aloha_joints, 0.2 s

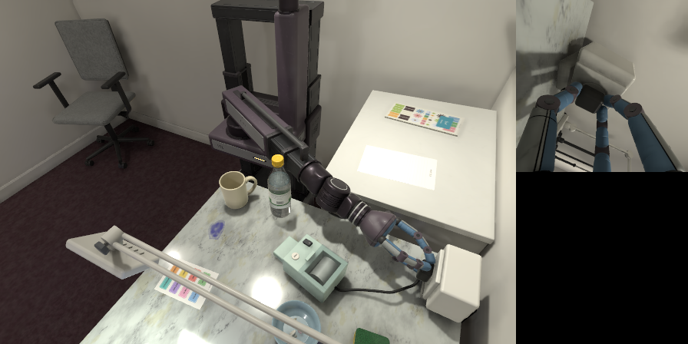R joints -59 62 55 63 -17 -60, 399 714 87, 27 95 -13, 9 11 99, 29, tips 0 -43 153, 5 7 149, -14 8 148. Torso joints 390. Camera 814 601 681, -58 -43 -69, -51 85 -10
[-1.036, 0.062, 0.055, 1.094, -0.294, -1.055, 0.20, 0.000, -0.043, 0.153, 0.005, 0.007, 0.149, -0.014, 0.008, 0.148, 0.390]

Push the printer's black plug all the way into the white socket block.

[-1.038, 0.063, 0.056, 1.089, -0.290, -1.044, 0.25, 0.000, -0.054, 0.150, 0.007, -0.008, 0.143, -0.022, 0.013, 0.148, 0.390]
